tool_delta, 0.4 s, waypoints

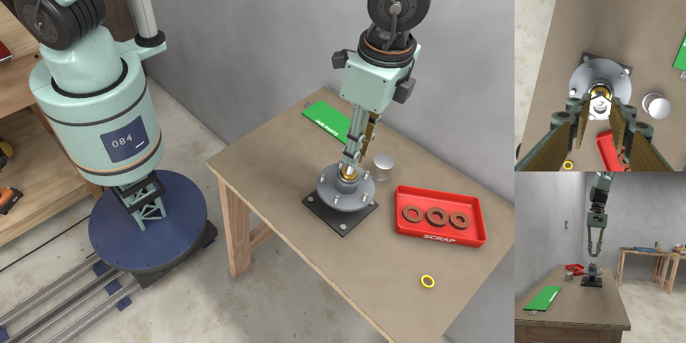R 211 597 537, 1 100 -1, 62 0 78, 29. Base. Camera 805, 0 78 63, 100 0 0

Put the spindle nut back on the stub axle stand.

R501500508500501500471 B500500500
